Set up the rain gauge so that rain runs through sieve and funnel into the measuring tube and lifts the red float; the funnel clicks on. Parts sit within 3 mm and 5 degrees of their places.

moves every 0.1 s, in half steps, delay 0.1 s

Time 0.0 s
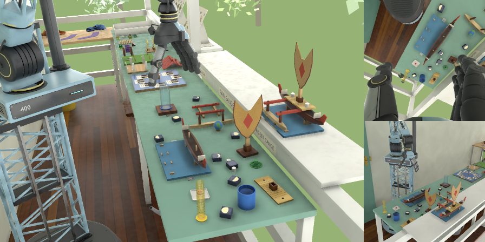C525 R484595550500600500573500569152t500408676i530590678m500590678r470590678e383469557

hold
Ri500503499r500503499
Ri500513494r500513494
Ri500520490r500520490
Ri500527483r500527483
Ri500521485r500521485
Ri500514489r500514489
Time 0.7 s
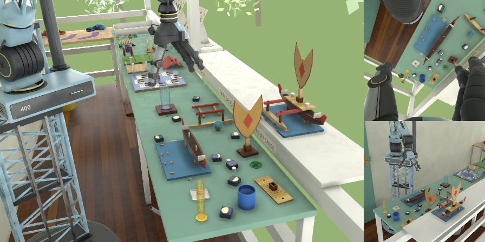C525 R484596550500600500573500569152t500407676i530618663m500590678r470618663e383469557

Ri500507494r500507494
hold
hold
R501506490t500504500m500497500
R504516476500498500500t500507500m500493500
R510528457500494500500t500510500m500490500
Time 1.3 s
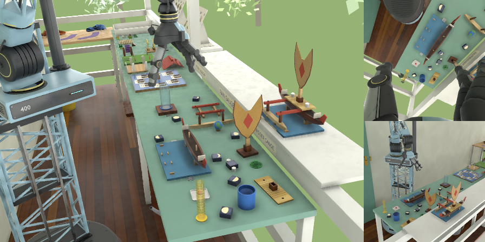C525 R484596549500600500572500569152t500410676i530625657m500588678r470625657e384470556

R514538443500494500500t500510499m500490499
R517546431500492500500t500509499m500490499
R520552422500492500500t500508500m500490500
R520556416500492500500t500507500m500490500
R520558416500490498500t500506500m500489500
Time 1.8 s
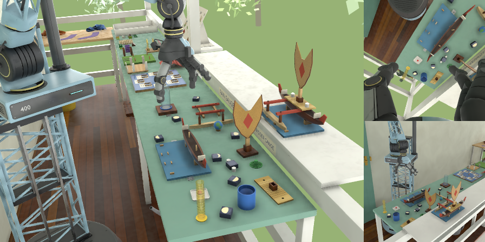C525 R488608532499600500567500574124t500424676i530625657m500571678r470625657e394477544

R518556415498490498500t500507500m500489500
R518556415498490498500t500507500m500489500
R520558416500492500500t500508499m500489500
R520558416500492500500t500509499m500489500
R520556416498490498500t500509500m500489498
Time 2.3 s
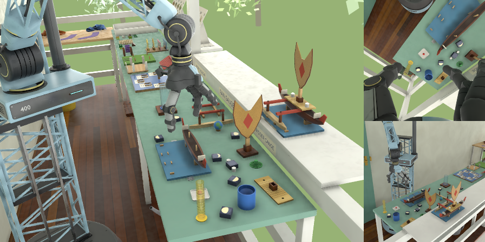C525 R494624509499600501561500579097t500434676i530625657m500554678r470625657e403489528

R520554418498490498500t500509500m500489492
R520556416498492498500t500509500m500489487
R520558416498492498500t500509500m500489485
R518554421498490500500t500509499m500496492
R515548429498492500500t500510494m500496495
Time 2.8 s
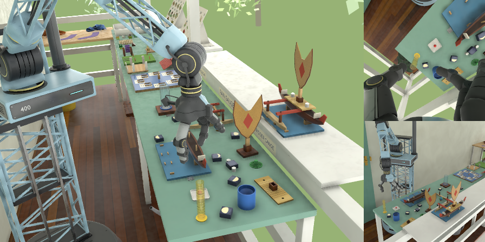C525 R499639486500600500553500585065t500446676i530625657m500535663r470625657e410505514

R513544447498494498500t500511489
R507540467498496498500t500511485
R504526484t500508489
R500510496500498500500t500503494
Rt500501497
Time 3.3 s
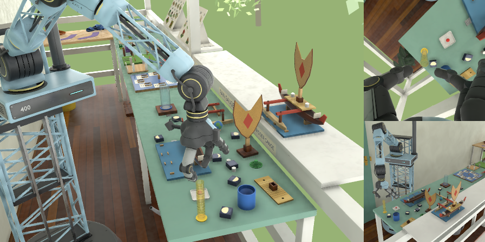C525 R502649476500600500550500587047t500463660i530625657m500533660r470625657e413513508

Rt500501498
Rt500501501m500499500
Rt500503502i500497503m500491497r500497503
Rt500501500i500501500m500499500r500501500
Rt500501499i500500501m500498500r500500501
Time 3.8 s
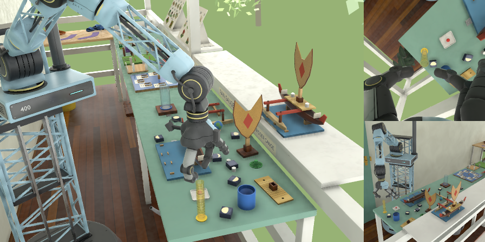C525 R502649476500600500549500587041t500465659i530624658m500529659r470624658e413513508

Ri500501499m500504501r500501499
R500508500
R500522500
R500536502
R500546502
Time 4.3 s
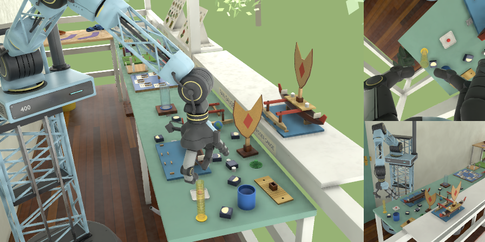C525 R502652476500600500549500587043t500465658i530625657m500532660r470625657e415515508

R500544502
R500536502
R500522502
hold
R500500500
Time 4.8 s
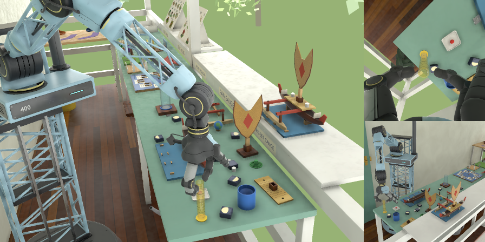C525 R502661476500600500549500587043t500465658i530625657m500532660r470625657e417519506

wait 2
Rt500502500
Rt500505500m500497501
Rt500506500m500496501
Rt500505500m500495500
Rt500504500m500495500
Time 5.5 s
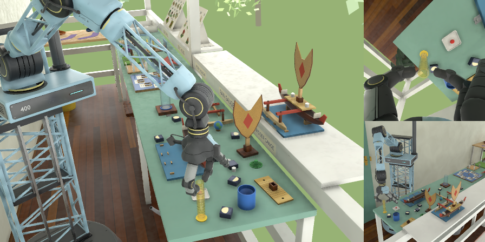C525 R502661476500600500549500587036t500470658i530625657m500529660r470625657e417519506

Rt500503500m500495500
Rm500495500
Rt500503500m500495500
Rt500503500m500495500
Rt500504500m500495500
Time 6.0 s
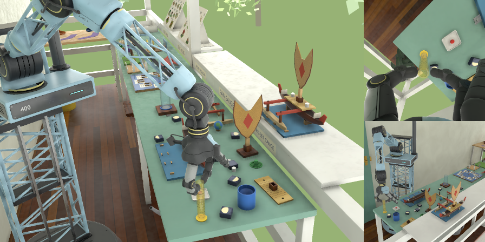C525 R502661476500600500549500587025t500474658i530625657m500522660r470625657e417519506

Rt500500499m500498500
Rt500501499i500498501m500497498r500498501
Rt500503498i500494505m500493496r500494505
Rt500505497i500493506m500491495r500493506
Ri500492506r500492506
R500486500t500506498i500492506m500491497r500492506
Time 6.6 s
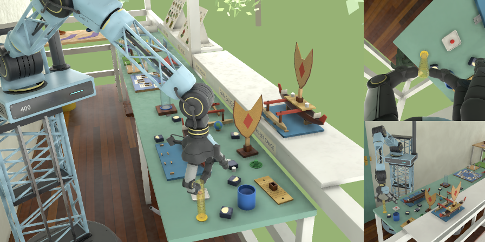C525 R502661476500600500549500587020t500475657i530618663m500519659r470618663e417519506

R500466500i500492506r500492506
R498442504500498500500i500492505r500492505
R497424510500494500500i500492505m500491496r500492505
R495424534500488500500i500492505r500492505
R487440569500484500500i500492505r500492505
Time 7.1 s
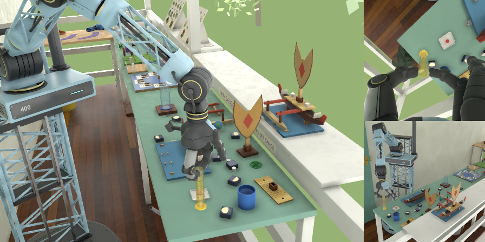C525 R501646479500600500545500589020t500476658i530605671m500519660r470605671e412510510

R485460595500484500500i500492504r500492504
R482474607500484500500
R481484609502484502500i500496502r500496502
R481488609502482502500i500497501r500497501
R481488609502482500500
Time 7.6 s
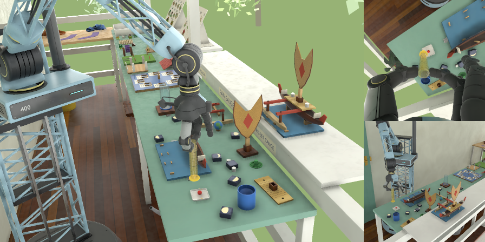C525 R497639507500600500530500595020t500476658i530596676m500519660r470596676e408497522

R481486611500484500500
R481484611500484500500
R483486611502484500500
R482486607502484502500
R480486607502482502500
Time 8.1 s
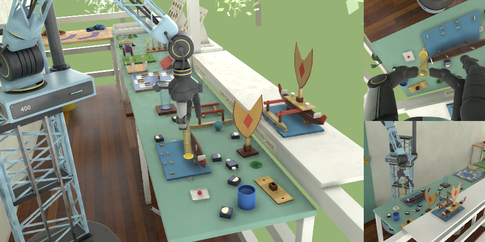C525 R492636537500600500515500599020t500476658i530595676m500519660r470595676e406488535

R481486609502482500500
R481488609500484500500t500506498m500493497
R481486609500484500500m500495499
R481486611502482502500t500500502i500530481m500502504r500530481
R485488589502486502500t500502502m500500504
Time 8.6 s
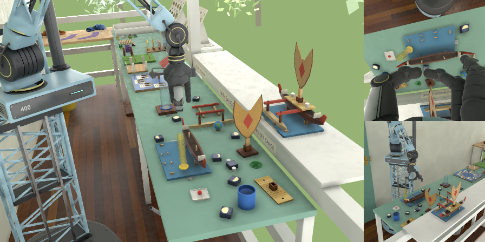C525 R487632566500600500499500600003t500482656i530602673m500508657r470602673e405483547

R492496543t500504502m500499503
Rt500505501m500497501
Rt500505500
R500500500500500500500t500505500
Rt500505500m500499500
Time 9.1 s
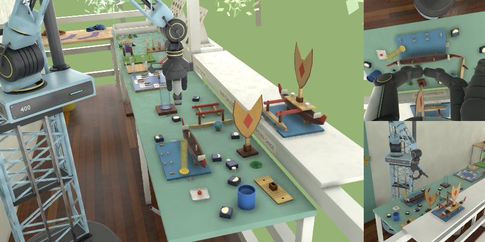C525 R486631572500600500496500600000t500487658i530624657m500508660r470624657e405482550

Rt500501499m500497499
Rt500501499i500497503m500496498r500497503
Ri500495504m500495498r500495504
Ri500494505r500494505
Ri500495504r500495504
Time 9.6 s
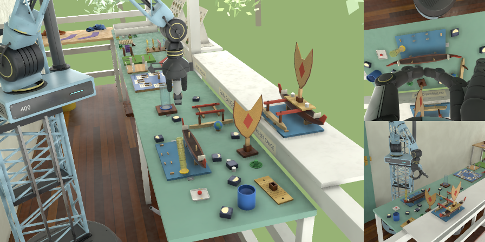C525 R486631572500600500496500600000t500488658i530620661m500507660r470620661e405482550

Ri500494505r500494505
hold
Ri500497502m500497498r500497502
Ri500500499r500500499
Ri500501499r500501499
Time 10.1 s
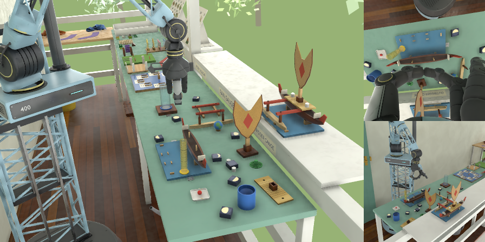C525 R486631572500600500496500600000t500487658i530614666m500507660r470614666e405482550

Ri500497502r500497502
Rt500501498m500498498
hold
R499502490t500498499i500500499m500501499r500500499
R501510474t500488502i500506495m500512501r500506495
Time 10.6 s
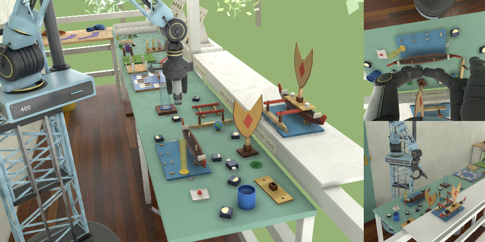C525 R486632572500600499496501600000t500487657i530611667m500507660r470611667e405482549

R502518454t500480501i500512491m500523501r500512491
R504526436t500479502i500510493m500524501r500510493
R506530422t500486501i500507494m500516500r500507494
R506534412i500503497r500503497
R504536414m500502499
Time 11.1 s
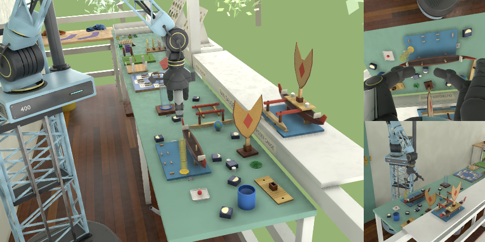C525 R487639554499600500496500600044t500465659i530623658m500533661r470623658e407487540

R506532422t500500499m500500499
R504530440m500499500
R502528460
R500520478500502498500
hold
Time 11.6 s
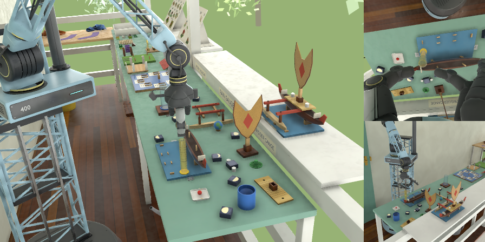C525 R488646540500600500496500600044t500465658i530624657m500533660r470624657e410492532

R500500500500500500500
hold
R500500500
hold
hold
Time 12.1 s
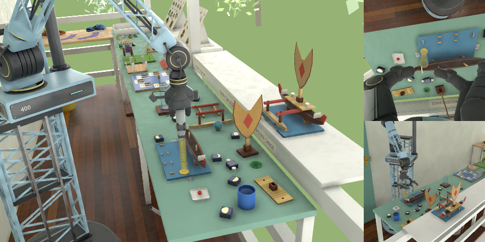C525 R488646540500600500496500600044t500465658i530624657m500532660r470624657e410492532

R500500500
hold
R500508500
R500522500
R500536500
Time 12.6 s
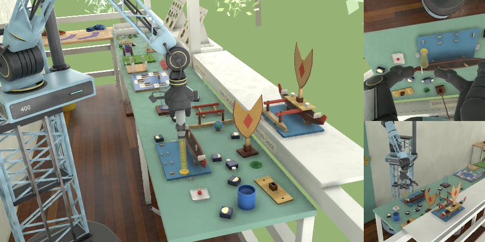C525 R488649540500600500497500600044t500465658i530624657m500532660r470624657e411494531

R502546500
R502542502
R500536502
R498522500
hold
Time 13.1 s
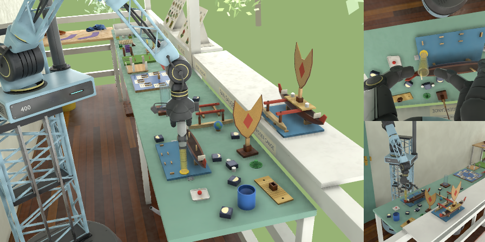C525 R488659540500600500497500600044t500465658i530624657m500532660r470624657e417499530

R500500500
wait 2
Rt500502500
Rt500506500m500496500
R500498500t500507500m500495500
Rm500495500
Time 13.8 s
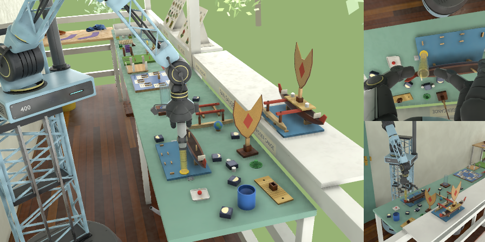C525 R488659540500600500496500600039t500468658i530624657m500531660r470624657e417499530

Rt500504500m500495500
Rm500495500
Rt500502500m500495500
Rt500503499m500495500
Rt500503499m500495500
